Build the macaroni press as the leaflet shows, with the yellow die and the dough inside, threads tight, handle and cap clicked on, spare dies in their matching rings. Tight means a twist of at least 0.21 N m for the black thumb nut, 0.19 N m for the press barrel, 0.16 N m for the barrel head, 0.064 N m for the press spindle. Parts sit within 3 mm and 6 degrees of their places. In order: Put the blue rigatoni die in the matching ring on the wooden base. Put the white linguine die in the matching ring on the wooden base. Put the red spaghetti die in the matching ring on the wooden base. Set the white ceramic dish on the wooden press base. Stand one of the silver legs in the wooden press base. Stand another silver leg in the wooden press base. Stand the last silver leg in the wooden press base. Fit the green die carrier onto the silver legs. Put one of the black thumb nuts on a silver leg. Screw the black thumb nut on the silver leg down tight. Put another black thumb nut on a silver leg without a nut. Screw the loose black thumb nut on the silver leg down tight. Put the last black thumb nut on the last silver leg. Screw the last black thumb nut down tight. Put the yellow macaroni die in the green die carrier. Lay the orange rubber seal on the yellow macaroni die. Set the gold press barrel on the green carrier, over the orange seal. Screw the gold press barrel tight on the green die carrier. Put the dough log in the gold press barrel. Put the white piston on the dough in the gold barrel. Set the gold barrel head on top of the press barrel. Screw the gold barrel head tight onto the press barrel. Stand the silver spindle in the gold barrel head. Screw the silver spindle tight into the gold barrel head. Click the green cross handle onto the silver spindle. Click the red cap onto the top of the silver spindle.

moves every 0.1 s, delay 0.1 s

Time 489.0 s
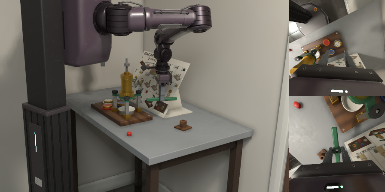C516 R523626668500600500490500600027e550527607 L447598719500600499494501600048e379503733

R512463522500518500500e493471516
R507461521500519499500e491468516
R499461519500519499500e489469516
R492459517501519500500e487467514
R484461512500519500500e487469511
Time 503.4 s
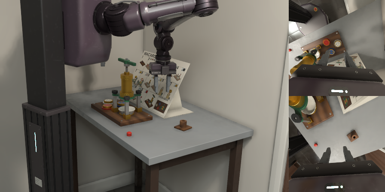C516 R518613641500600500598500521041e550513583 L447598719500600499494501600048e379503733

R466533479500505500500e504531510
R464532479500505500500e503530514
R462530480501504500500e501533515
R460529482501504500500e498538519
R461528484500503500500
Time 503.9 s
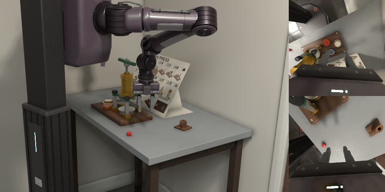C516 R500632630500600500599500511041e552530589 L447598719500600499494501600048e379503732

R468525487500502500500
R477520491500502500500
R488514495
R496509498e498510496
R500504499e500505493
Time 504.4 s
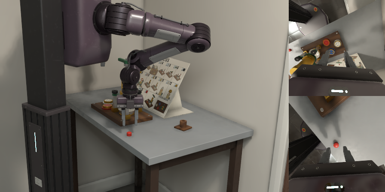C516 R485644624500600500600500507041e549545599 L447598719500600499494501600048e379503733

hold
hold
hold
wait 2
R499500499
R498500500
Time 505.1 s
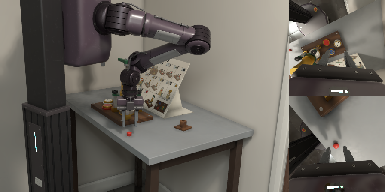C516 R485645624500600500600500507041e549547598 L447598719500600499494501600048e379503733

hold
hold
hold
R499508498
R497516498501500500500
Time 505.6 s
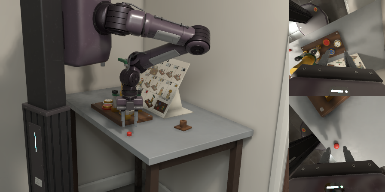C516 R485645624500600500600500507041e549547598 L447598719500600499494501600048e379503733

R497517499
R499515499
R500511499
R500507499
hold
